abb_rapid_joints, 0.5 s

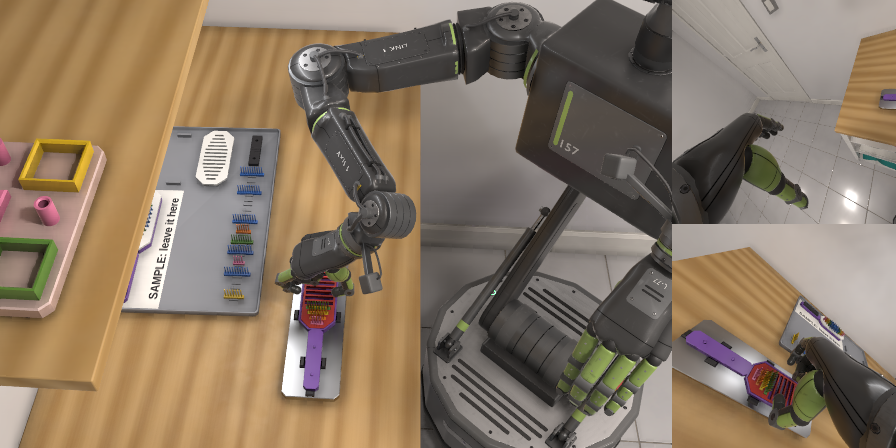R joints 81 41 -89 109 48 -104 114, 499 -216 53, 1 0 -100, 65 -76 1, 30, tips 16 15 107, 16 78 108, 6 43 74, -10 41 66, -22 39 59. L joints 117 49 -76 105 85 -98 56, 464 201 351, 0 0 -100, -100 0 0, 96, tips 15 12 123, 21 -106 124, 4 -106 125, -13 -107 122, -28 -104 102. Torso joints 342. Base. Camera 938 278 1087, -43 -44 -79, -70 71 -1
T_ROB_R: MoveAbsJ [81.1,40.9,-88.6,109.4,48.3,-104.5,113.9], vmax, fine, tool0;
T_ROB_R: g_MoveTo 30.3;
T_ROB_R: Set_thumb [15.9,15.4,107.1];
T_ROB_R: Set_index [15.8,78.2,107.6];
T_ROB_R: Set_middle [6.0,43.2,73.9];
T_ROB_R: Set_ring [-10.0,40.5,65.5];
T_ROB_R: Set_little [-21.6,39.4,59.0];
T_ROB_L: MoveAbsJ [117.1,48.5,-75.7,105.4,85.5,-98.3,55.8], vmax, fine, tool0;
T_ROB_L: g_MoveTo 96.0;
T_ROB_L: Set_thumb [15.0,12.0,123.1];
T_ROB_L: Set_index [21.1,-105.6,124.2];
T_ROB_L: Set_middle [4.0,-106.2,125.3];
T_ROB_L: Set_ring [-12.5,-106.9,121.5];
T_ROB_L: Set_little [-28.1,-104.4,102.2];
Set_torso [342.5];
Set_base [0.0,0.0,0.0];

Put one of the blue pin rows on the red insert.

T_ROB_R: MoveAbsJ [80.4,64.4,-86.5,121.7,47.8,-97.8,104.6], vmax, fine, tool0;
T_ROB_R: g_MoveTo 30.7;
T_ROB_R: Set_thumb [15.0,14.9,107.6];
T_ROB_R: Set_index [15.8,78.6,107.8];
T_ROB_R: Set_middle [6.0,43.2,74.0];
T_ROB_R: Set_ring [-10.0,40.6,65.6];
T_ROB_R: Set_little [-21.4,39.2,59.3];
Set_base [0.0,0.1,0.0];
